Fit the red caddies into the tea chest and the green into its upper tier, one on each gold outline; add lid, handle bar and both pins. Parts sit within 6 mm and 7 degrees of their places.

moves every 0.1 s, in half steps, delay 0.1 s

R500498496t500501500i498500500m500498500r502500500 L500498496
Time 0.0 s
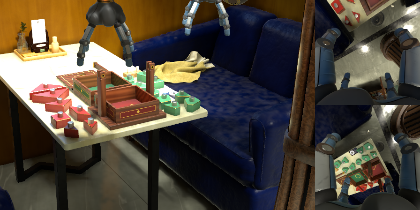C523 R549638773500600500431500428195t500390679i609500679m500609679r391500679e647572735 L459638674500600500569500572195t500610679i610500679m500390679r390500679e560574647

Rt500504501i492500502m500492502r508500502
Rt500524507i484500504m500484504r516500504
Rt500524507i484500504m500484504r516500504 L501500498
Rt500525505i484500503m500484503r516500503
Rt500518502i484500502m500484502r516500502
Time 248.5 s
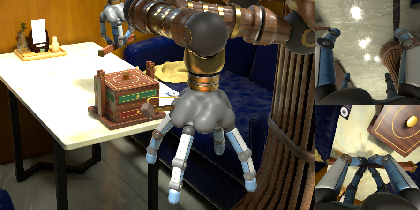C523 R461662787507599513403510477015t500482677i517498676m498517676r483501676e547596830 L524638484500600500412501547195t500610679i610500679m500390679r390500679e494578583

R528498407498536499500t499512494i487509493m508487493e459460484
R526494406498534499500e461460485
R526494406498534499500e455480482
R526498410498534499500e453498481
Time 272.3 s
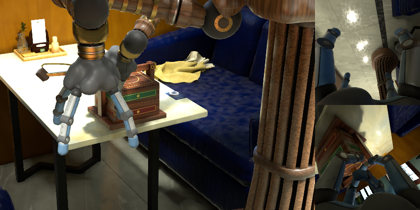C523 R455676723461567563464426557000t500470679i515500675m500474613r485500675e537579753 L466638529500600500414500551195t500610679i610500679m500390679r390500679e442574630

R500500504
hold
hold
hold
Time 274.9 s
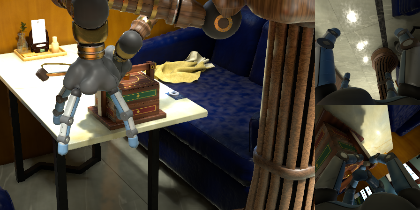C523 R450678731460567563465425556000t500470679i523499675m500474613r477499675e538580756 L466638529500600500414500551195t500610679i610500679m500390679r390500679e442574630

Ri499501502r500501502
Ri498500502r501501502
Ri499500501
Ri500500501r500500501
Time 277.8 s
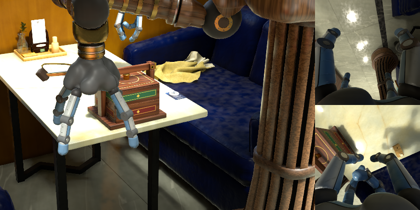C523 R469667824484598486574521564000t500470679i525500679m500474613r475500679e581589815 L466638529500600500414500551195t500610679i610500679m500390679r390500679e442574629

R532616625480554537500e592606548
R531620622485552539500e592614535
R530614620489552539500e587612518
R526604605493548537500e573602505
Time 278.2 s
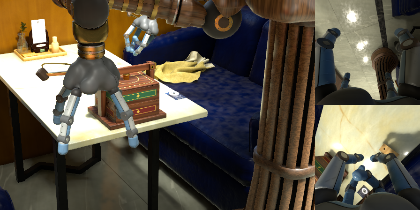C523 R475695856449585486582553520000t500470679i525500679m500474613r475500679e607617827 L466638529500600500414500551195t500610679i610500679m500390679r390500679e442574629

R523588585497540532500
R514558554503526521500
R507528526503514513500
R502510505
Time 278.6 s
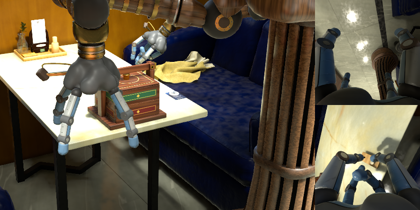C523 R478708871434575497575566502000t500470679i525500679m500474613r475500679e615631826 L466638529500600500414500551195t500610679i610500679m500390679r390500679e442574629

hold
hold
hold
hold
hold
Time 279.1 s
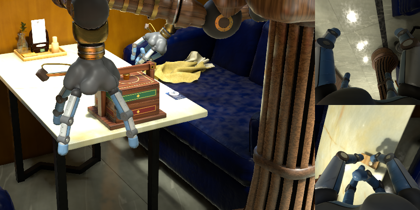C523 R478709871433574498574567502000t500470679i525500679m500474613r475500679e616632826 L466638529500600500414500551195t500610679i610500679m500390679r390500679e442574629

hold
R501498498
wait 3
R503504499
R503510499
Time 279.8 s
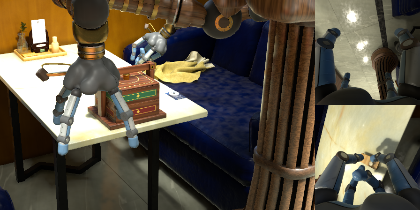C523 R477709870433575498574567502000t500470679i525500679m500474613r475500679e615632826 L466638529500600500414500551195t500610679i610500679m500390679r390500679e442574629

R503522499500502500500
R503532499
R504528497
R503516499
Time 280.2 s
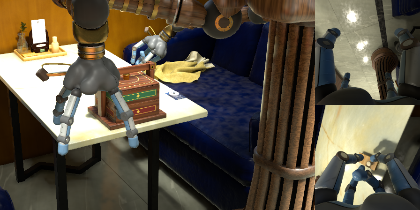C523 R478715870434575498575566501000t500470679i525500679m500474613r475500679e614636824 L466638529500600500414500551195t500610679i610500679m500390679r390500679e442574629

hold
hold
hold
Ri493500499r507500500
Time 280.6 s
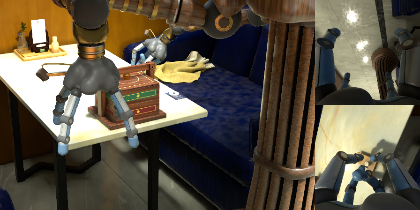C523 R478716870433575499575567501000t500470679i525500679m500474613r475500679e614636824 L466638529500600500414500551195t500610679i610500679m500390679r390500679e442574629

Ri488500495r512500495
Ri488500495r513500494
Ri488500494r513500493
Ri488500494r512500494
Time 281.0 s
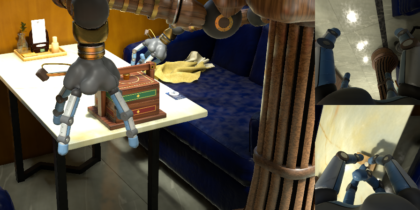C523 R478716870433575499575567501000t500470679i516500676m500474613r484500676e614636824 L466638529500600500414500551195t500610679i610500679m500390679r390500679e442574629

Ri488500493r512500493
hold
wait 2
R503494499
R503488499
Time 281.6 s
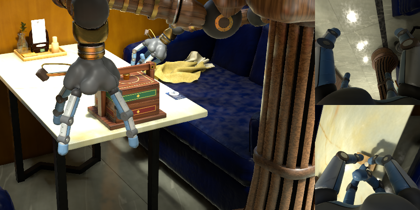C523 R478716870433575499575567501000t500470679i515500675m500474613r485500675e614636824 L466638529500600500414500551195t500610679i610500679m500390679r390500679e442574629

R503476499e500486504
R503468499e501478507
R505472494501496498500
R506474483500490496500
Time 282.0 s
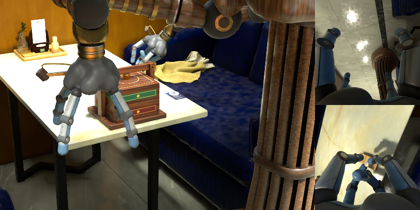C523 R478711870434575499575566502000t500470679i515500675m500474613r485500675e615633825 L466638529500600500414500551195t500610679i610500679m500390679r390500679e442574629

R509452460501478485500
R512424435503466475500
R517400412508454466500e466402510
R519386398511446461500e447384503
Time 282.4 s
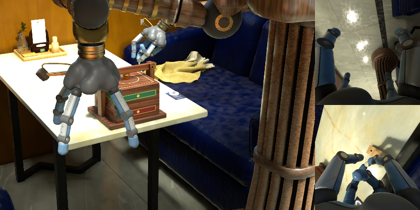C523 R480699859446583489581555519000t500470679i515500675m500474613r485500675e614624828 L466638529500600500414500551195t500610679i610500679m500390679r390500679e442574629

R518380391516444459500
R518384386520444461500
R519392385523444462500e431396473
R521408385526442466500e432404466
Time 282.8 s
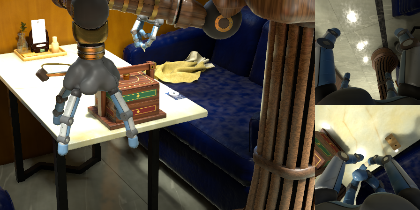C523 R485675834478596486577526559000t500470679i515500675m500474613r485500675e605599828 L466638529500600500414500551195t500610679i610500679m500390679r390500679e442574629

R523436386529442468500e435418461
R524466385532444471500e434436458
R523484382536444478500e439440456
R525494381538444481500e440450455
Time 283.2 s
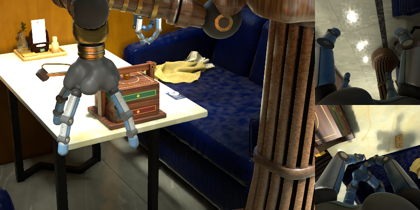C523 R490663806502599510541490591000t500470679i515500675m500474613r485500675e590576819 L466638529500600500414500551195t500610679i610500679m500390679r390500679e442574629

R530498381539446484500e440452450
R530500381540446491500e440452446
R532502382540444495500e441462444
R533502384540444500500e442494451
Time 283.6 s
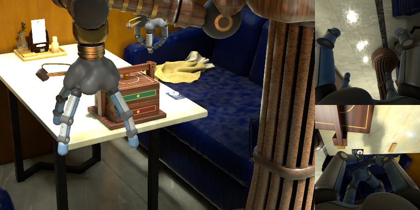C523 R495663784501592538504462592000t500470679i515500675m500474613r485500675e582567811 L466638529500600500414500551195t500610679i610500679m500390679r390500679e442574629

R534502387540446504500e440504450
R533506389538448508500e434494439
R531522401534454512500e433498433
R527536419528460512500e437514438
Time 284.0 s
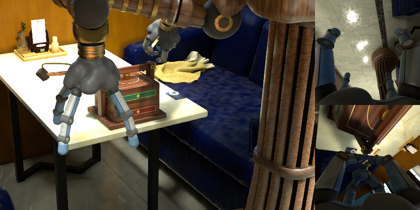C523 R501664760476576560472435571000t500470679i515500675m500474613r485500675e569564799 L466638529500600500414500551195t500610679i610500679m500390679r390500679e442574630

R519536449517474506500e454522457
R512526475507488504500e473520478
R506512492
hold
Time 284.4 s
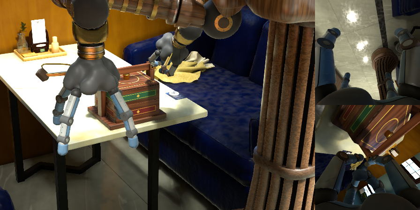C523 R504671750461567563465426557000t500470679i515500675m500474613r485500675e558568789 L466638529500600500414500551195t500610679i610500679m500390679r390500679e442574630

R503500499
hold
hold
hold
R504500502
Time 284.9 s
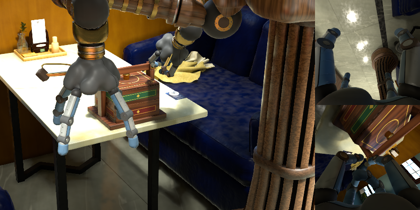C523 R503671750462567563465426557000t500470679i515500675m500474613r485500675e558568789 L466638529500600500414500551195t500610679i610500679m500390679r390500679e442574630

hold
hold
R504498500
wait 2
R499510502501498503500
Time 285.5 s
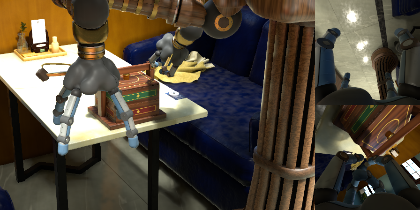C523 R504671750462567563465426558000t500470679i515500675m500474613r485500675e558568790 L466638529500600500414500551195t500610679i610500679m500390679r390500679e442574630

R497520505503496504500
R496526507
R496524509e495514497
R497518510
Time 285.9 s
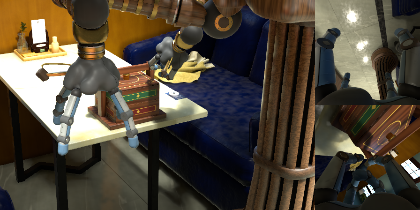C523 R502676752460566563465425556000t500470679i515500675m500474613r485500675e557572789 L466638529500600500414500551195t500610679i610500679m500390679r390500679e442574630

R498508508
hold
hold
hold
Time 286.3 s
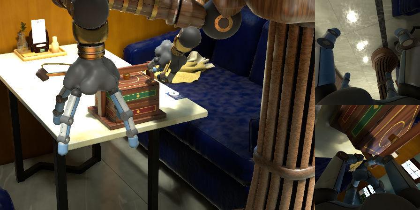C523 R502678753460566563465425556000t500470679i515500675m500474613r485500675e557572790 L466638529500600500414500551195t500610679i610500679m500390679r390500679e442574630

R501498503
R497498505
R496498507
R497498510498500499500
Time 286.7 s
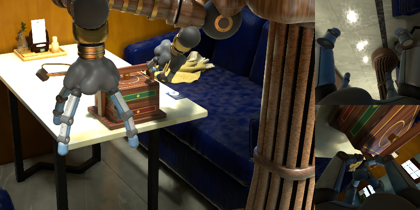C523 R501678754460566563465425556000t500470679i515500675m500474613r485500675e558572791 L466638529500600500414500551195t500610679i610500679m500390679r390500679e442574630

R497498510
R498500508500500500500
R498500508
R497498510
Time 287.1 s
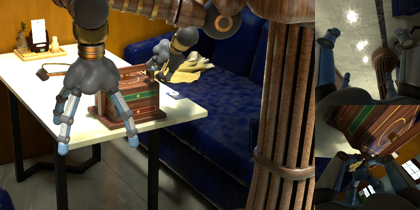C523 R500678756460567563465425556000t500470679i515500675m500474613r485500675e559572792 L466638529500600500414500551195t500610679i610500679m500390679r390500679e442574630

R497498510
R498498508
R496498507e499496497
R496498509e499494497
